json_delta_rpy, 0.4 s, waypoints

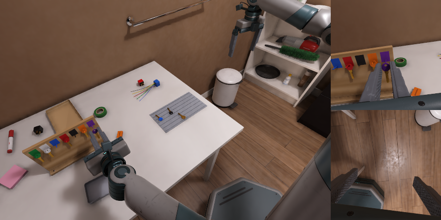R 688 -209 163, 0 0 -100, 0 -100 0, 128. L 487 599 142, 94 25 -22, 26 -97 0, 19. Base. Camera 46 458 655, 64 -20 -74, -37 -93 -6

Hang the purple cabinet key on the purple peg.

{"right": {"position": {"x": 0.2, "y": 0.3, "z": 0.4}, "rotation": {"roll": 0.0, "pitch": -0.1, "yaw": 0.0}}, "left": {"position": {"x": 14.9, "y": 3.5, "z": -2.9}, "rotation": {"roll": 0.7, "pitch": 0.1, "yaw": -0.5}, "grip": 0.10}, "base": {"forward": 0.0, "left": 0.4, "turn_left": 0.0}}
